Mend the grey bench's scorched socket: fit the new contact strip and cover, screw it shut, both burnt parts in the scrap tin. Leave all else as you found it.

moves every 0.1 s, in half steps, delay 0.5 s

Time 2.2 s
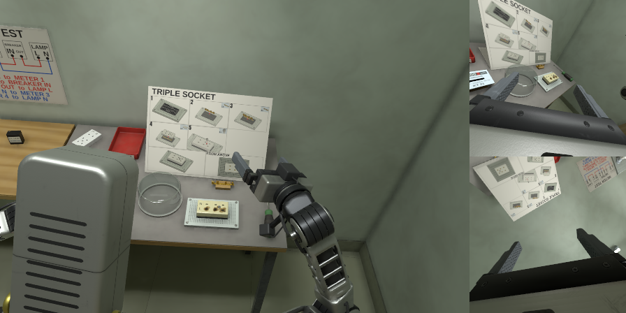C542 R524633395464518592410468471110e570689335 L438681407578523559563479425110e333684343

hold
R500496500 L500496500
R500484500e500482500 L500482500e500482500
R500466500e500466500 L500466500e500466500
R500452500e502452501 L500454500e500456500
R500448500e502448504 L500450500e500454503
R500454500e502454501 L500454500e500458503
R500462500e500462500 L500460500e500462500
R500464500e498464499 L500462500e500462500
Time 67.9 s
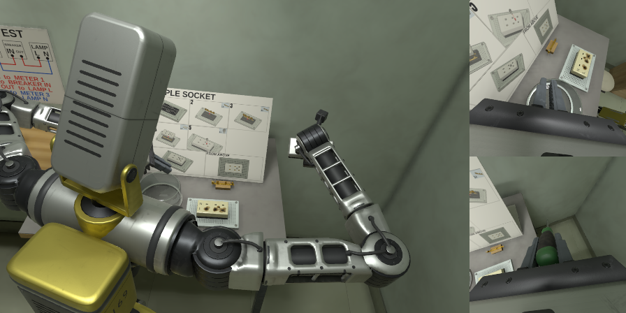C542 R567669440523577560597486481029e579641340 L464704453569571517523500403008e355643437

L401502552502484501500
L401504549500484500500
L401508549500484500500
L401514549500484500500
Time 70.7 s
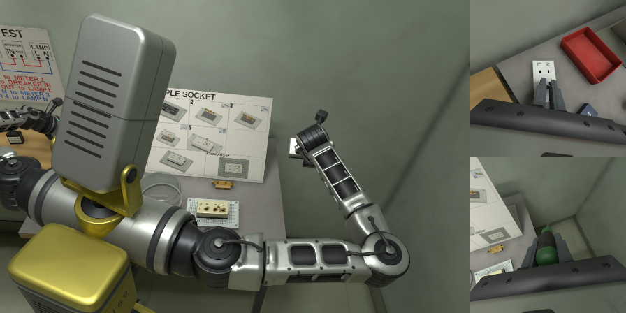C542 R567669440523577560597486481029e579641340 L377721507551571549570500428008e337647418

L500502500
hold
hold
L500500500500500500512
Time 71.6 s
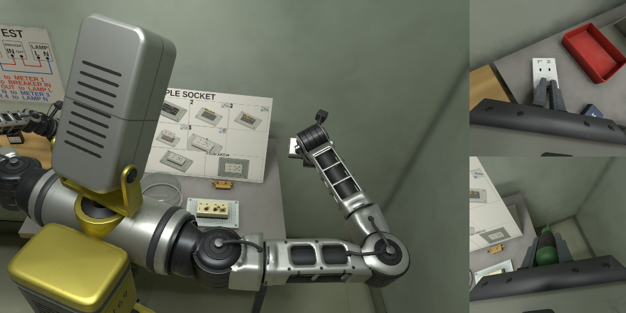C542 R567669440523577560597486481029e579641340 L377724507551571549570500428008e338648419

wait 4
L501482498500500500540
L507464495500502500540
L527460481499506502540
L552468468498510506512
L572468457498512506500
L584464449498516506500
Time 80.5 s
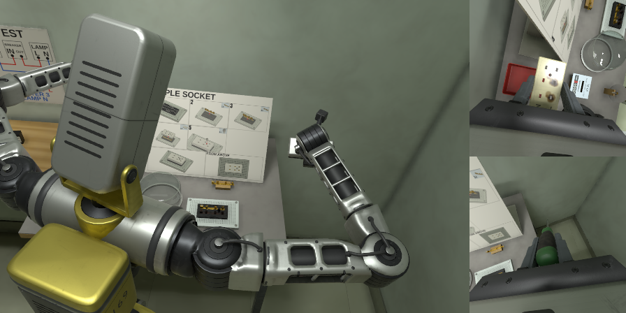C542 R567669440523577560597486481029e579641341 L421691493543590498498499400051e356638437

L496572505
L497540503
L499514502
hold
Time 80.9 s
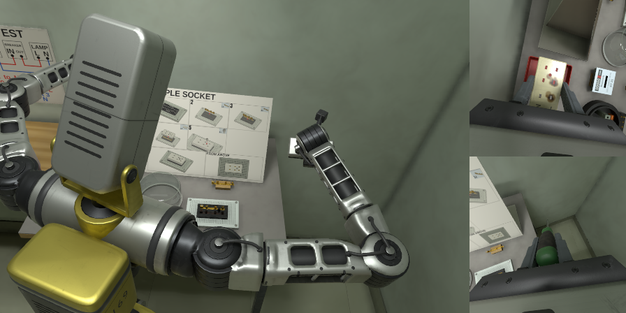C542 R567669440523577560597486481029e579641341 L413700511543590498498499400051e366643444

hold
hold
L513508501
L526516501
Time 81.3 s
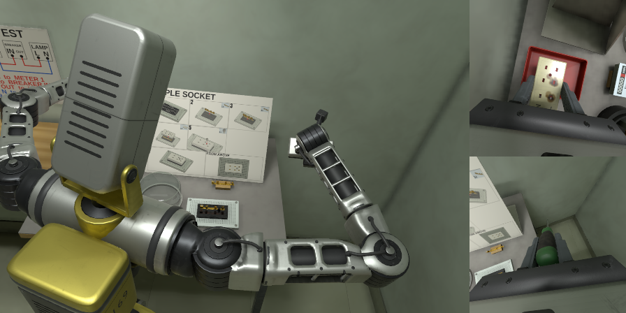C542 R567669440523577560597486481029e579641341 L411715512542591499499500400051e369650445

L531520501
L527518502e517502505
L517514502
L506510500
L501520498
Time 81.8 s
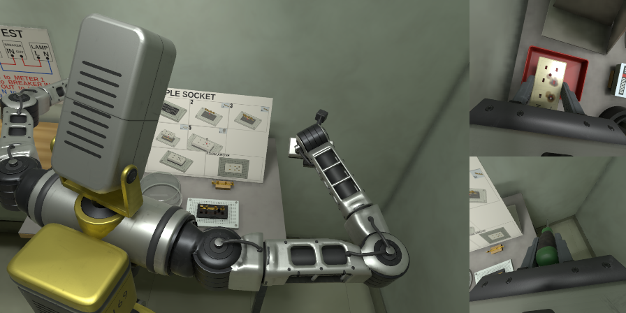C542 R567669440523577560597486481029e579641341 L412716512542591499499500400051e369650445

L500532500
L500538500
L500534500
L500520500
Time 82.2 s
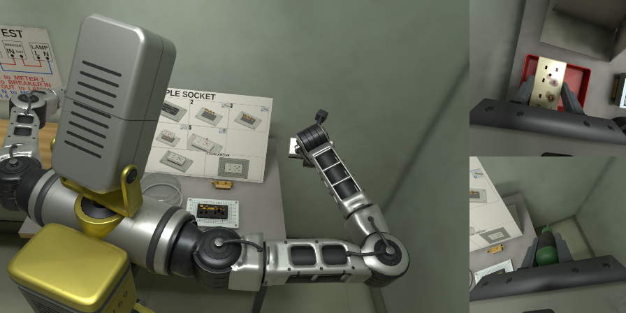C542 R567669440523577560597486481029e579641341 L417719513542591499499500400051e373651447

L500506500
hold
hold
L500500500500502500513
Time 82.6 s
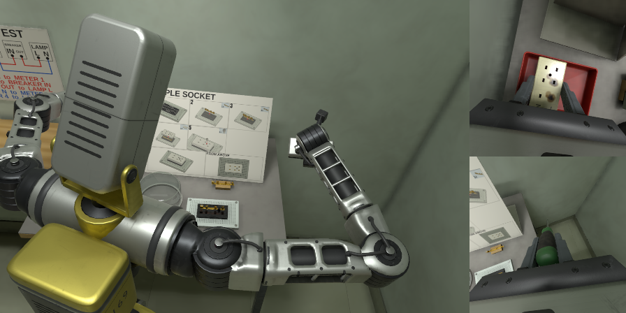C542 R567669440523577560597486481029e579641341 L418725513542591499499500400051e375654447

L500500500
hold
hold
hold
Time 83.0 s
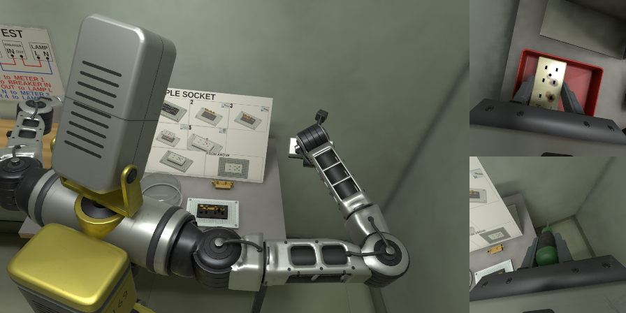C542 R567669440523577560597486481029e579641341 L418728513542591499499500400051e376656447

hold
L500474500
L501448498
L509432489
L517428478500500500500
L527420466
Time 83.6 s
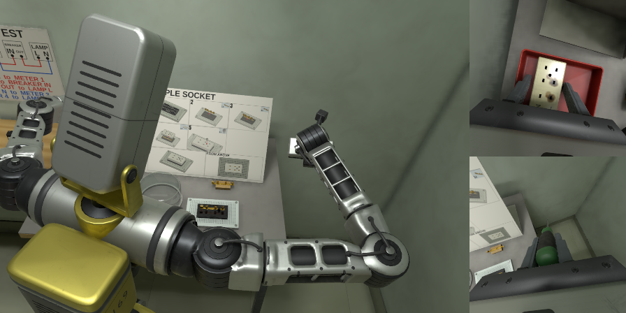C542 R567669440523577560597486481029e579641341 L418728513542591499498500400064e376656447

L538416454500500500460
L545426436500500500460e462456480
L547444422500500500460e463462478
L546468410498500499486e466474478
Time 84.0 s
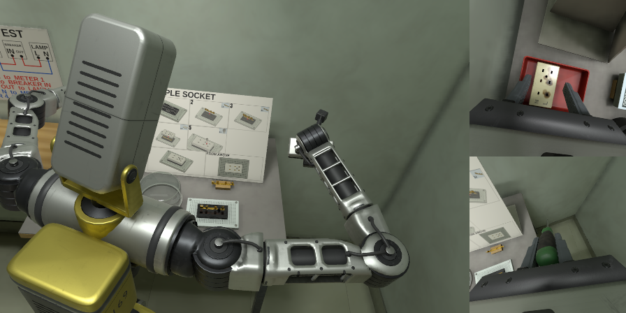C542 R567669440523577560597486481029e579641341 L419717511542591499498500400064e372651446

L549488405
L549498402
L549500402
L553500403
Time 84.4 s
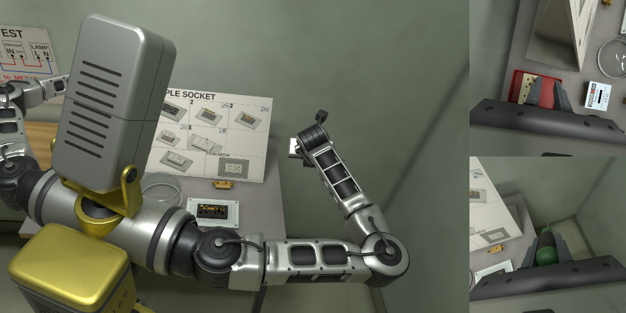C542 R567669440523577560597486481029e579641341 L426702502542591500498501400024e364641443

L560500407
L569500415
L576500423e546484527
L583500429e562478533
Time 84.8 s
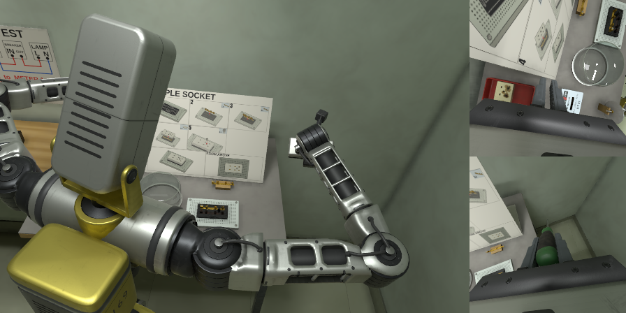C542 R567669440523577560597486481029e579641341 L438698480542591500499501400010e357637438

L588500436
L591500439
L592502440
L590512440
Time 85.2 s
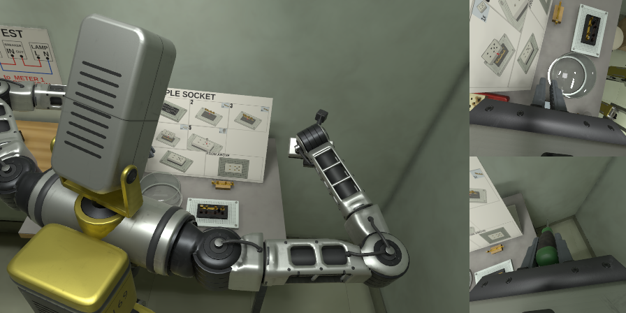C542 R567669440523577560597486481029e579641341 L451698461542591500499500400010e359636439

L584528441e599500520
L568550443
L556566448500498500500
L541568456
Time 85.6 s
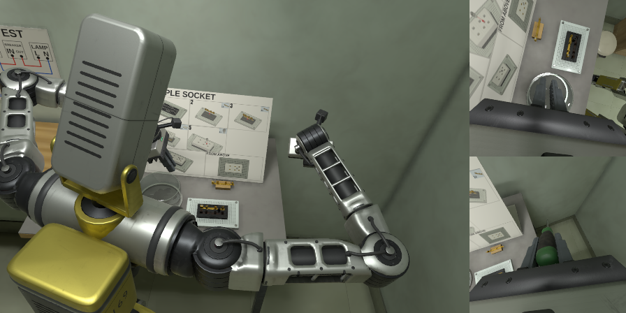C542 R567669440523577560597486481029e579641341 L470698447542591500498500400010e374632446

L529556467
L514534483
L505512494
L500500500
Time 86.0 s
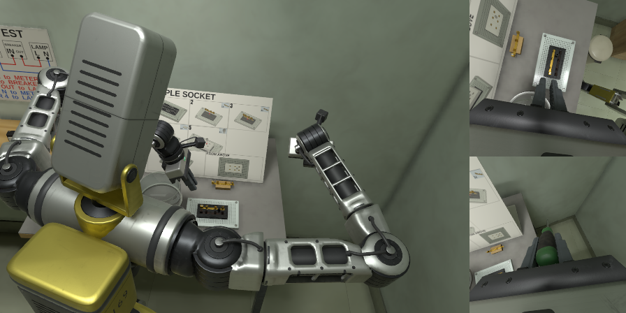C542 R567669440523577560597486481029e579641341 L487706435542591499499500400010e395632451

hold
hold
hold
L503518500
